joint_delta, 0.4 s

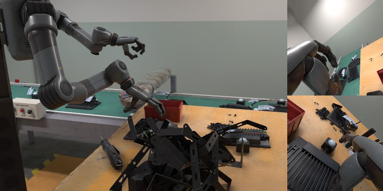R joints -5 38 -38 118 -11 -87 89, 440 -252 90, 0 0 -100, 73 -68 0, 96, tips 17 -37 107, 32 130 107, 6 131 107, -21 131 104. L joints 51 64 -81 123 -17 -45 97, 558 31 287, 49 -23 -84, -76 36 -54, 6, tips 17 -30 107, 25 -62 109, 6 -44 75, -13 -40 67. Torso joints 730. Camera -106 -1465 591, 39 87 -30, 91 -42 -4

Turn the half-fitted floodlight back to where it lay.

R499481482420477561527500t500504503i499494505m500495505r501494505 L500500500500500500500501t500501500i500500500m500500500r500500500
